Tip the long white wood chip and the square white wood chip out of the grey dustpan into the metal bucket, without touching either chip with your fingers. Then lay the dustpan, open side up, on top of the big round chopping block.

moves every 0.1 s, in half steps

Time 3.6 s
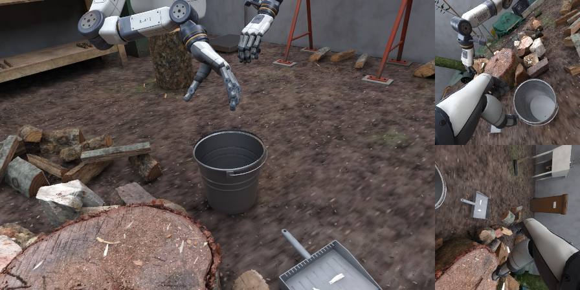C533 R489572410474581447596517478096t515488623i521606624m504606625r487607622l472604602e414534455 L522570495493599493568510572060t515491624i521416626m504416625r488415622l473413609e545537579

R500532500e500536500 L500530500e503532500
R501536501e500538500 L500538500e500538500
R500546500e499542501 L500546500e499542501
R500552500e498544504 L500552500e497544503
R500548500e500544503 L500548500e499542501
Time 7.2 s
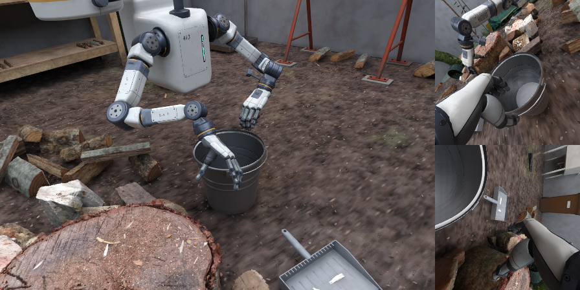C533 R489637410474581447596517478096t515488623i521606624m504606625r487607622l472604602e414600455 L522635495493599493568510572060t515491624i521416626m504416625r488415622l473413609e545603579

L503524503
L503536503
L503542503
L503540503
L501534501
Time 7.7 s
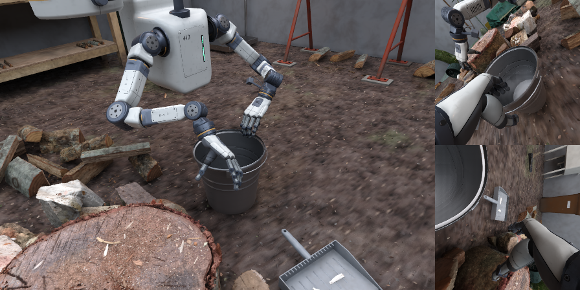C533 R489637410474581447596517478096t515488623i521606624m504606625r487607622l472604602e414600455 L523645495493599493568510572060t515491624i521416626m504416625r488415622l473413609e543605580

L500526500
L500516500499500499500
hold
hold
hold
Lt502483500i500514500m500512500
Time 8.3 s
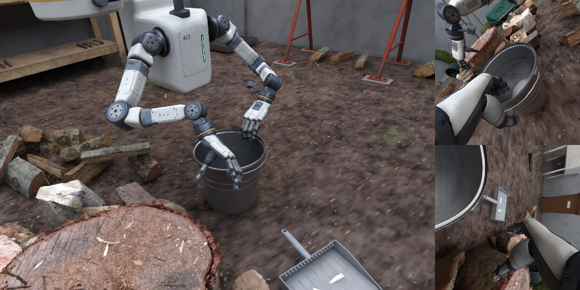C533 R489637410474581447596517478096t515488623i521606624m504606625r487607622l472604602e414600455 L523648495493599492568511572060t515491624i521416626m504416625r488415622l473413609e542606581

Lt502478501i502508502m499508503
Lt503474499i501517498m500516496
Lt503475497i500517497m500516495
Lt503478495i499516496m500516494
Li499515495m500513496
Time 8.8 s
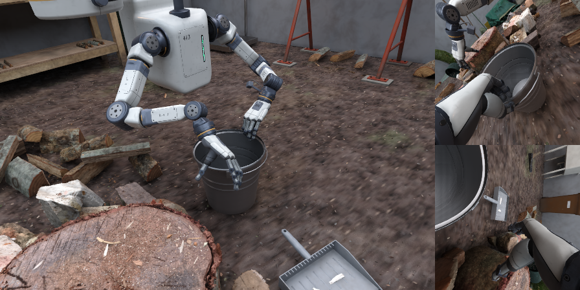C533 R489637410474581447596517478096t515488623i521606624m504606625r487607622l472604602e414600455 L523648495493599492568510572008t518461624i522439624m504437622r488415622l473413609e542606581

Lt503478492i499514495m501512496
Lt503472488i499515493m501512495
Lt502470487i499515493m501513493
Lt501470486i499514492m501514491
Lt500469486m501514492
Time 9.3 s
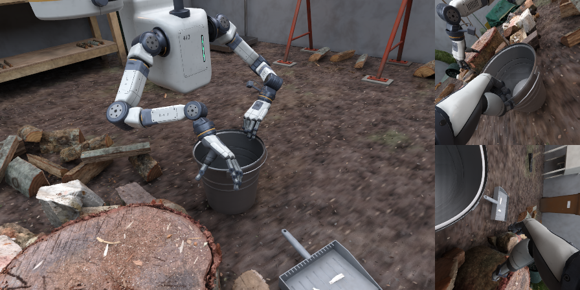C533 R489637410474581447596517478096t515488623i521606624m504606625r487607622l472604602e414600455 L523648495493599492569511572001t519460625i522445622m505441622r488415622l473413609e542606581

Lt498468485
Lt497468484i498515492
L504504504
L510504510
L518504519
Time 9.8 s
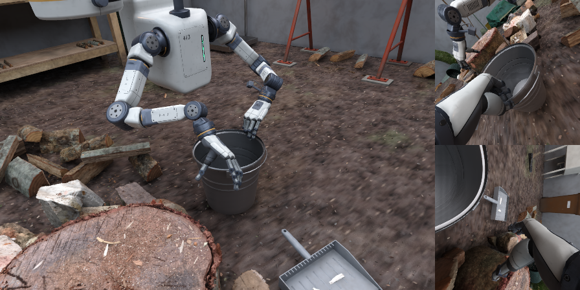C533 R489637410474581447596517478096t515488623i521606624m504606625r487607622l472604602e414600455 L524648496493599491568511572001t517459625i522445622m507441621r488415622l473413609e542605581

L525502526
L533500535
L540498539
L545498545
L548498548
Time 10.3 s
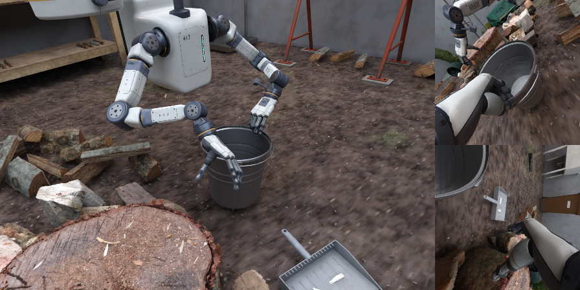C533 R489637410474581447596517478096t515488623i521606624m504606625r487607622l472604602e414600455 L532648504492599491568511572001t515458624i522444622m507440622r488415622l473413609e543602589

L550498549t498487493
L548496548t499485492
L548496548t499484491
L548496548t501477488
L550496549t504470484m499508495
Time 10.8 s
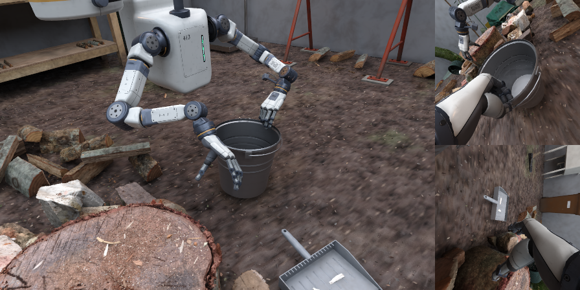C533 R489637410474581447596517478096t515488623i521606624m504606625r487607622l472604602e414600455 L544648517493599492568511572000t513461624i522447621m507445619r488415622l473413609e544596598

L548496548t505467483
L547496547
L544496544
L537496536
L530496529
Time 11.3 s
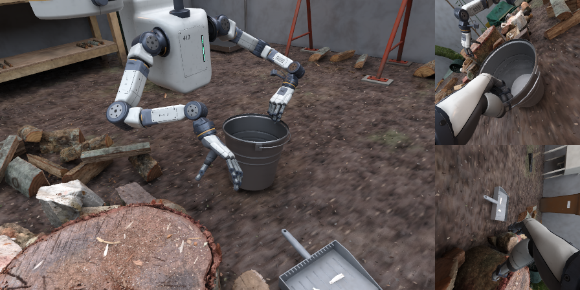C533 R489637410474581447596517478096t515488623i521606624m504606625r487607622l472604602e414600455 L554648528492599492568511572000t513458623i523444622m507443620r488415622l473413609e544591603

L523496522
L517496515
hold
hold
hold
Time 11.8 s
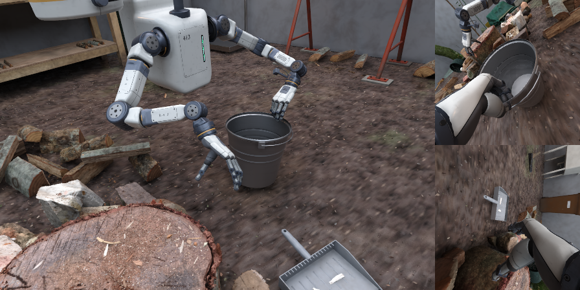C533 R489637410474581447596517478096t515488623i521606624m504606625r487607622l472604602e414600455 L557648531492599492568511572000t513458623i523444622m507443620r488415622l473413609e545590604

Rt501506501i501509496m500492500r499509497l500495503
Rt503514502i502507497m500483501r499514495l499488506
Rt503515502i503507497m499483501l496485507
Rt503515500i502507496m499485500l496485506
Rm500486500l497484504
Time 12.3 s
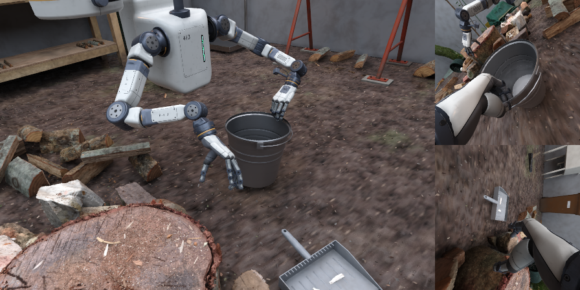C533 R489637410474581447596517478081t518503625i524611622m503588626r486620617l468590609e414600455 L557648531493599492568511572000t513457623i523444622m507442620r488415622l473413609e545590604

Ri501507496m501487500l499484503
Ri501507497m501488500l500484502
Ri501507496m500488499l503485500
Ri501507496m500491499l504486499
Ri500507495l506486498
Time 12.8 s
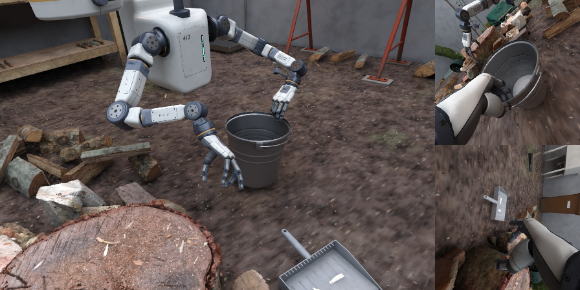C533 R489637410474581447596517478071t519509624i525619618m504569625r486620617l470565612e414600455 L557648531493599492569511572000t513457623i523444622m507442620r488415622l473413609e545590604

Ri501509494l506487497
Ri501509494l506487496
R501502499i501510492l504489496
R506512500i501508493l503492496
R513524505i500506495l502494496
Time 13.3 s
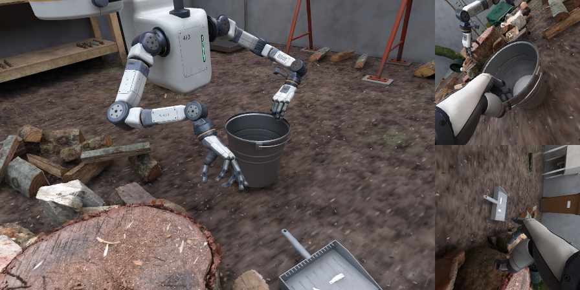C533 R490638410474581447596517478076t519509624i526632609m504567625r486620617l477547607e414600455 L557648531493599492569511572000t513457623i523444622m507442620r488415622l473413609e545590604

R524542511i500506495l502496497
R534560512i500506495l502497497
R543578517499500499500i501505494l501497497
R548588518i501505494l501497497
R550592518i501505494l501498497
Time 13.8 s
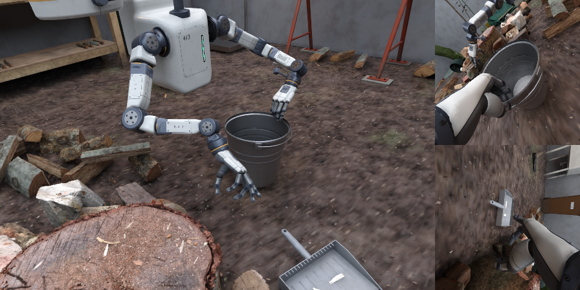C533 R499656413474581447596516478079t519509624i526638604m504567625r486621617l480541601e424609461 L557648531493599492569511572000t513457623i523444622m507442620r488415622l473413609e545590604

R552590517l501498497
R552592520i501505494l501498497
R550590518i501505494l501498496
R545580515500500497500l501498496
R538570514i500505494l501498496
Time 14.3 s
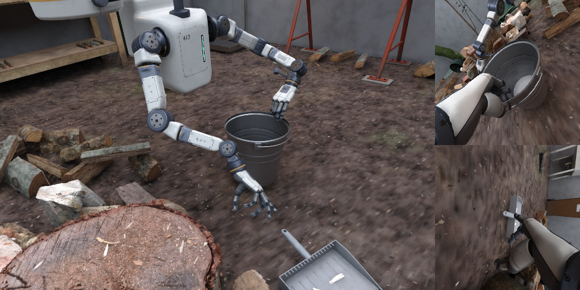C533 R513680418474581447596516478081t519509624i527641600m504567625r486621617l481537596e443614469 L557648531493599492569511572000t513457623i523444622m507442620r488415622l473413609e545590604

R527550511499498499500i500505494l501498496
R518532508i500504495l501498496
Ri500501498l500499496
R503504500l500499496
Ri500498502l500499496
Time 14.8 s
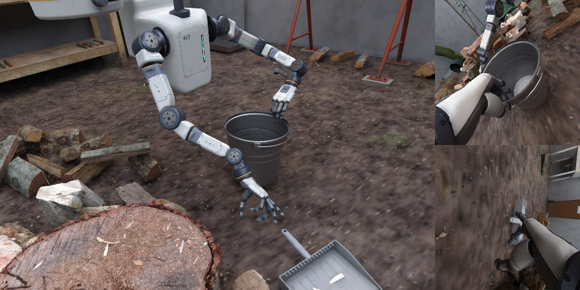C533 R517688420475581446596516478082t519509624i527645595m504567625r486621617l482535590e451614473 L557648531493599492569511572000t513457623i523445622m507442620r488415622l473413609e545590604

Rl500499496
Rm500508500r500492503l500499496
Rm500512501r501489504l500499496
R499500501m500517503l500499496
Rm500517502l500500496
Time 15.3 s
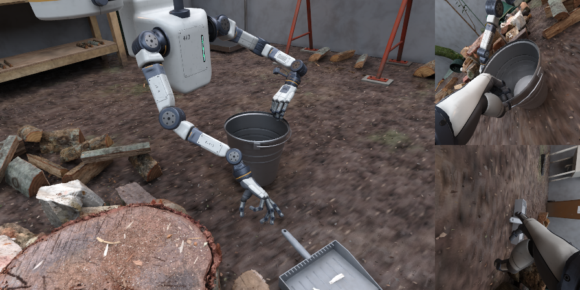C533 R517688420475581446596516478089t519509624i527644596m504582627r487610620l482533583e450614473 L557648531493599492569511572000t513457623i523445622m507442620r488415622l473413609e545590604

Rm501517501
Rm501518499
Rm500518498
Rm500518497
Rm500517496
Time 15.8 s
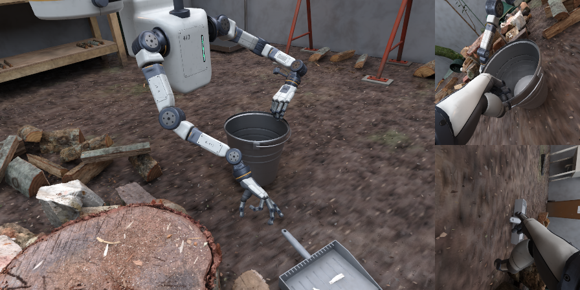C533 R517688420475581446596516478096t519509624i527644596m504609625r487610621l482534580e450614473 L557648531493599492569511572000t513457623i523445622m507441620r488415622l473413609e545590604

Rm500517495
Rm500517493
Rm500517492
Rm500516491
Rm500514491
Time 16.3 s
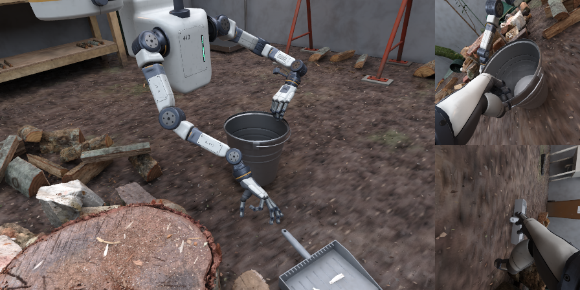C533 R517688420475581446596516478096t519509624i527644596m504635615r487610621l482534580e450614473 L557648531493599492569511572000t513457623i523445622m507441620r488415622l473413609e545590604

R503502500501500499500m500510493
R506504500m500507495
R508506500504502499500m500505497
R511510503506502497500m500504498
R514512503506500497500m500503498
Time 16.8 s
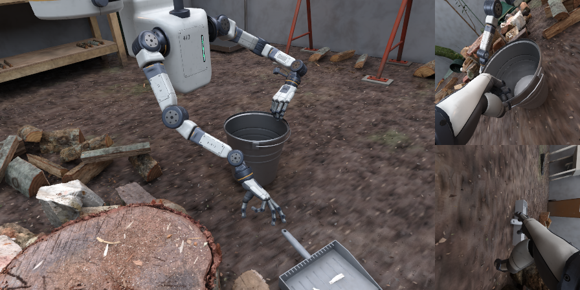C533 R519690420476583449596515478096t519509624i527644596m504646607r487610621l482534580e453613473 L557648531493599492569511572000t512457623i523445622m507441620r488415622l473413609e545590604

R514514500507500499500m500503498
R516512502507502499500m500504497
R513510502504502499500m500503498
R510508502504500499500m500503498
R506504500m500503497
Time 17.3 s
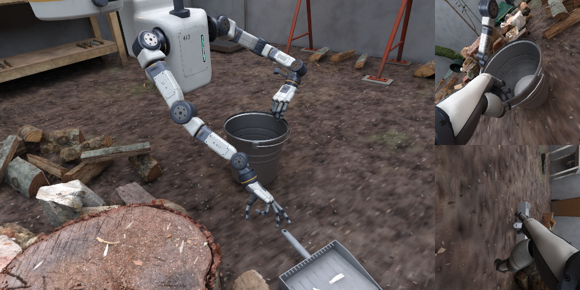C533 R523693421476586454596515478096t519509624i527644596m504651604r487610621l482534580e461609473 L557648531493599492569511572000t512457623i523445622m507441620r488415622l473413609e545590604

R503502500501500499500
hold
hold
hold
R499504499
R496508498
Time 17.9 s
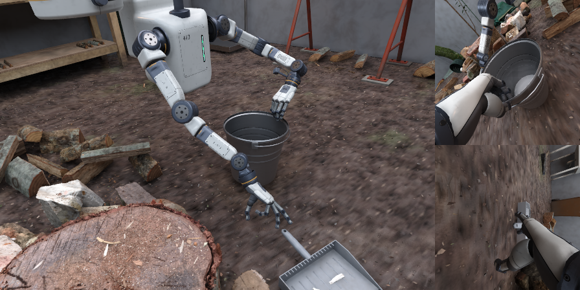C533 R523694421477586454596515478096t519509624i527644596m504653602r487610621l482534580e463609473 L557648531493599492569511572000t512457622i523445622m507441620r488415622l473413609e545590604

R494510497500500503500
R493510496500502503500
R489508494501504501500
R483504494
R482502495501502501500
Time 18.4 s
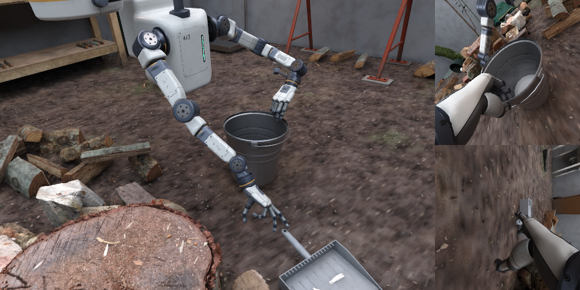C533 R519696419474586455596516476096t519509624i527644596m504653602r487610621l482534580e464608473 L557648531493599492569511572000t512457622i523445622m507441620r488415622l473413609e545590604

R482502495501504501500
R485500495
R490500495500502500500
R496500498
hold
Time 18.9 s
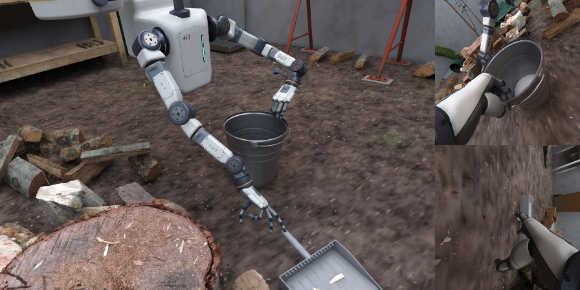C533 R517695419473586456595517475096t519509624i527644596m504653602r487610621l482534580e460610472 L557648531493599492569511572000t512457622i523445622m507441620r488415622l473413609e545590604

hold
hold
R503504500
R506506500
R508504500
R507504502
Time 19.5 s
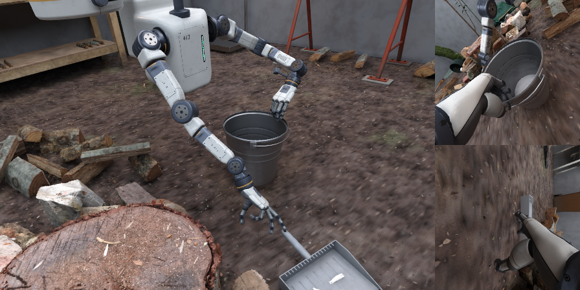C533 R518696418473586456595517475096t519509624i527644596m504653601r487610621l482534580e463608473 L557648531493599492569511572000t512457622i523445622m507441620r488415622l473413609e545590604

R504504502m500499503
Rm501496505
Rm502495506
Rm503496504
R497502500500500503500m504506493
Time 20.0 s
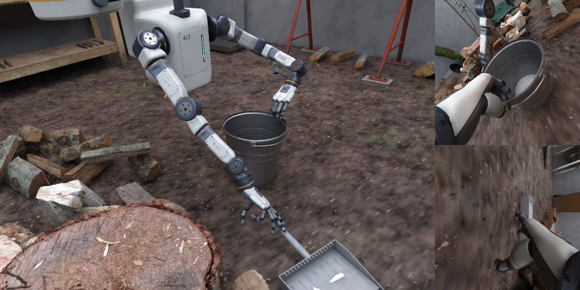C533 R518697419474586456595516475096t519509624i527644596m504648608r487610621l482534580e466606473 L557648531493599492569511572000t512457622i523445622m507441620r488415622l473413609e545590604

Rm504506493
Rm503506493
Rm501505493
Rm500505493
R499500501m498505493
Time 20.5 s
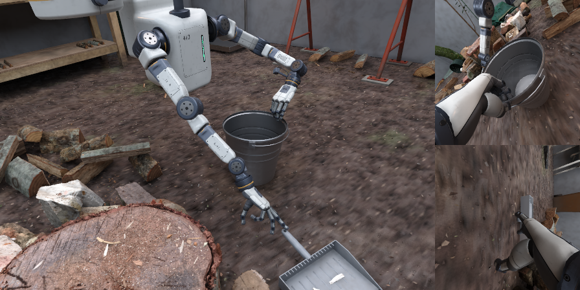C533 R518697419473586456595517475096t519509624i527644596m506657597r487610621l482534580e468605473 L557648531493599492569511572000t512457622i523445622m507441620r488415622l473413609e545590604

Rm497504493
R496500498m498500500
R493500498501502501500m500494507
R485502495m501493509
R480502494501504501500t500501500m501494507
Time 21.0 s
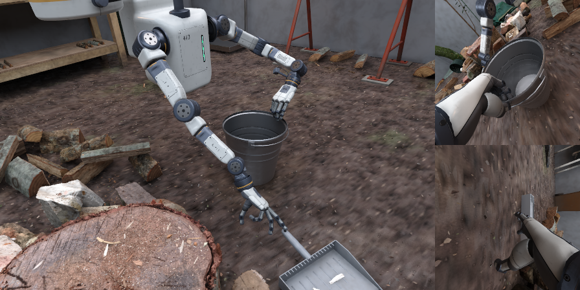C533 R516697418472586457595518474096t519509624i527644596m504656598r487610621l482534580e464608473 L557648531493599492569511572000t512457622i523445622m507441620r488415622l473413609e545590604

R476504495m501495507
R476502495501504501500m502494508
R479500495501506501500
R480500494m502492509
R487500495500502500500m500500499
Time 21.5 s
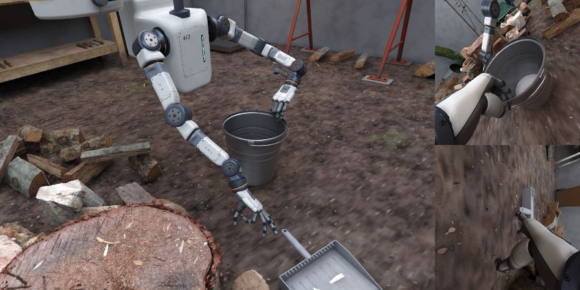C533 R511697417470586459594518470096t519510624i527644596m506650607r487610621l482534580e456611472 L557648531492599492569511572000t512457622i523445622m507441620r488415622l473413609e545590604

R490500495501502501500m499503496
Rm499505494
hold
Rt500499500
hold
R500498500497498500500
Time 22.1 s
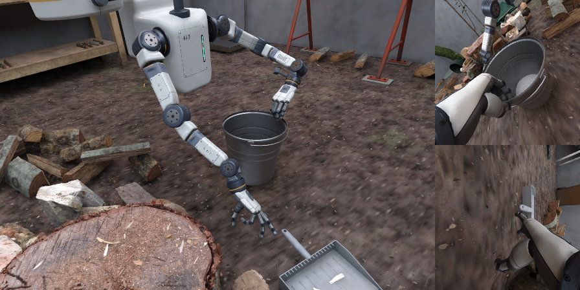C533 R509697416469586460593519470096t519509624i527644596m505653602r487610621l482534580e455611471 L557648531492599492569511572000t512457622i523445622m507441620r488415622l473413609e545590604

R503492500494494503500
R503488497490488507500
R506480495486482511500
R509476495483476511500
R513478493481474512500
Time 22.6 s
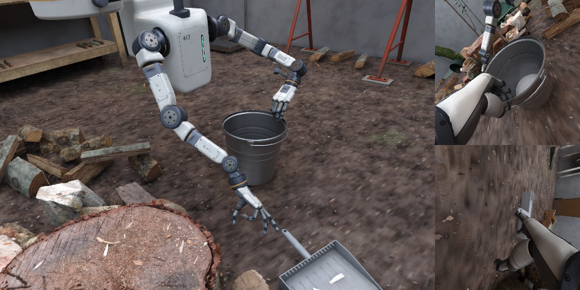C533 R511692415470579446595523480096t519509624i527644596m505653602r487610621l482534580e452612471 L557648531492599492569511572000t512457622i523445622m507441620r488415622l473413609e545590604

R514482495481474515500
R519484493481474515500
R520486492481474515500
R523488492481472515500
R521490494481474512500
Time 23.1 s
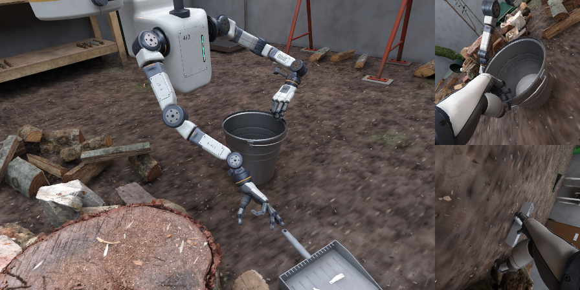C533 R516688412476563427594535499096t519509624i527644596m505653602r487610621l482534580e454611470 L557648531492599492569511572000t512457622i523445622m507441620r488415622l473413609e545590604

R521488494481474512500
R521490494481474515500
R521494494481474515500
R521500494483474514500
R517506495487480512500
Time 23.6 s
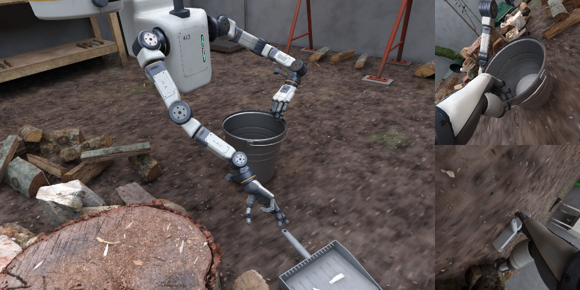C533 R522685410489546412586548515096t519509624i527644596m505653602r487610621l482534580e460609471 L557648531492599492569511572000t512457622i523445622m507440621r488415622l473413609e545590604

R510508493491488508500
R500508492496494504500
R492504491500500503500
R488502490501504501500
R486502488500504500500
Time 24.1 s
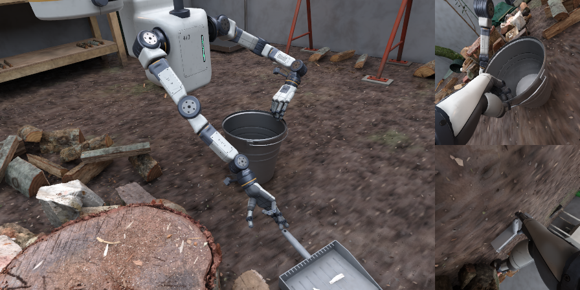C533 R522686407491543410583553517096t519509624i527644596m505653602r487610621l482534580e467606473 L557648531492599492569511572000t512457622i523445622m507440621r488415622l473413609e545590604

R486500491500504500500
R485500492500504500500
R482502492500504500500m499500500
R483500491500504500500m499499501
R485500492501504501500m499498502
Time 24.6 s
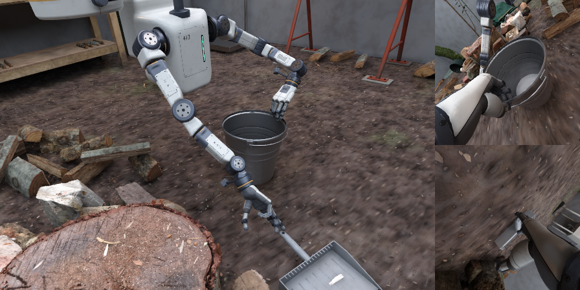C533 R518686405488543410584553514096t519509624i527644596m504654601r487610621l482534580e462608471 L557648531492599492569511572000t512457622i523445622m507440621r488415622l473413609e545590604

R486500494
R487500495500502500500m500498503
R492500497500502500500m501498502
Rm502499502
hold
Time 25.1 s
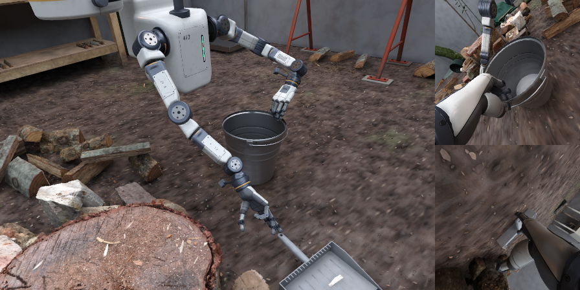C533 R516686404486543411584553513096t519509624i527644596m504652603r487610621l482534580e459609470 L557648531492599492569511572000t511457622i523445622m507440621r488415622l473413609e545590604

Rm502500500
Rm501500499
R501500501m500503495
R506500503m499501498
R511500503499498501500
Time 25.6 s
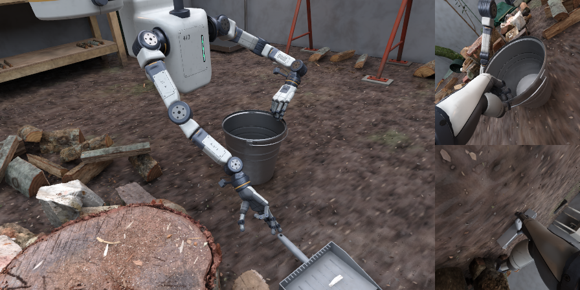C533 R516686404486543411584553513096t519509624i527644596m506654600r487610621l482534580e459608470 L557648531492599492569511572000t511457622i523445622m507440621r488415622l473413609e545590604

R514502500m499499502
R511502497
R503500494
R492500491501502499500
R482500490500504500500
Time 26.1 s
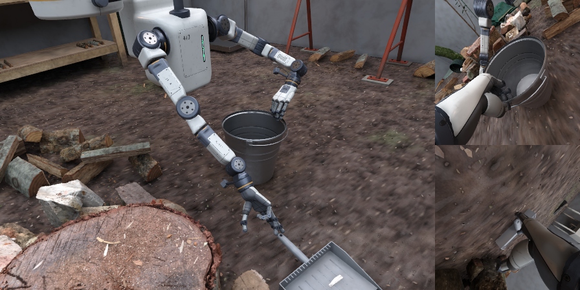C533 R517687403486543411584553513096t519509624i527644596m505654602r487610621l482534580e466606472 L557648531492599492569511572000t511457622i523445622m507440621r488415622l473413609e545590604

R476500489500506500500
R473500487500506500500
R479500490500506500500
R493500496500502500500m499499501
R507500502
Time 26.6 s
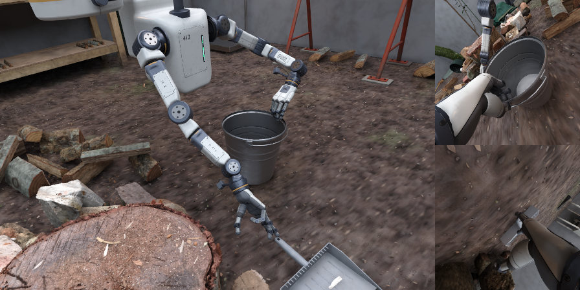C533 R512687401483543411584553509096t519509624i527644596m505654602r487610621l482534580e459608469 L557648531492599492569511572000t511457622i523445622m507440621r488415622l473413609e545590604

R511500500
R507500496
R499500493
R489500491500502500500m501500500
R478500491500506500500
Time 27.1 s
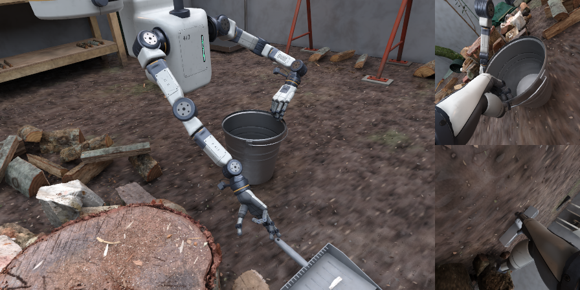C533 R513687400483543411584553509096t519509624i527644596m504654602r487610621l482534580e463606470 L557648531492599492569511572000t511457622i523445622m507440621r488415622l473413609e545590604

R472500491500508500500
R471500489500506503500
R471500489500506503500m500499501
R475500491500506500500
R478500491500506500500
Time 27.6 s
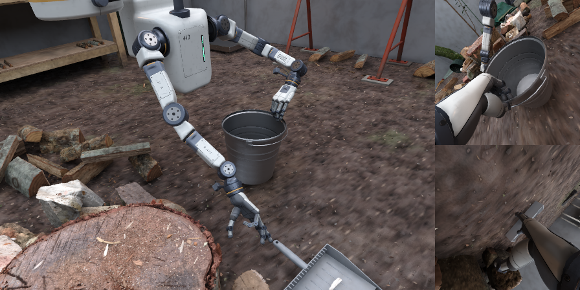C533 R505687397477543413584554504096t519509624i527644596m505653602r487610621l482534580e454609467 L557648531492599492569511572000t511457622i523445622m507440621r488415622l473413609e545590604

hold
R496500498
hold
hold
hold
R500502500
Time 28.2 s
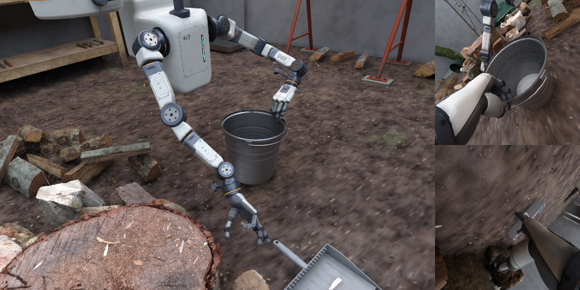C533 R503686396476543413584554503096t519509624i527644596m505653602r487610621l482534580e453609467 L557648531492599492569511572000t511457622i523445622m507440621r488415622l473413609e545590604

L504504502
hold
hold
R501498501
R508490506501496499500
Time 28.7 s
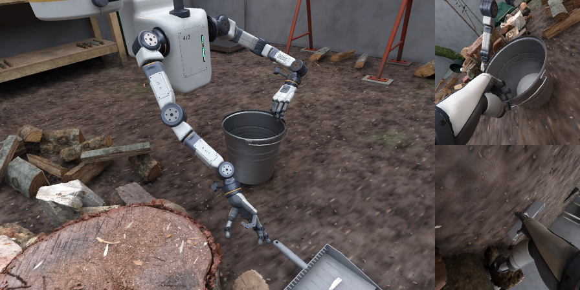C533 R504686397476543413584554503096t519509624i527644596m505653602r487610621l482534580e453609467 L557648531492599491569511572000t511457622i523445622m507440621r488415622l473413609e545590604

R517482512500494497500
R527484513500492497500
R531490509499492499500
R535500505499494499500
R531508501499496499500
